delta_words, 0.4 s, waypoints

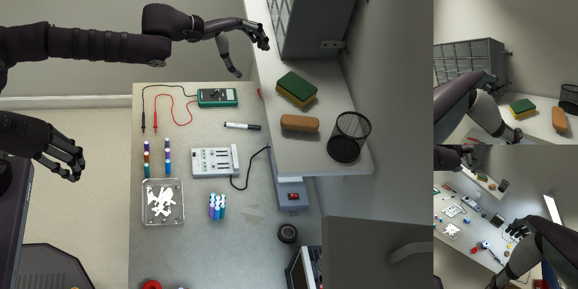R -273 750 521, 0 100 0, 100 0 9, 114, tips 15 -24 137, 21 109 141, 4 109 141, -13 110 136, -28 111 118. L 142 842 929, 68 68 -27, -66 41 -63, 80, tips 15 6 139, 21 -89 140, 4 -90 141, -13 -91 136, -28 -93 121. Camera 2242, 5 79 61, 100 -7 0

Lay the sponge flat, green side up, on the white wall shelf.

done
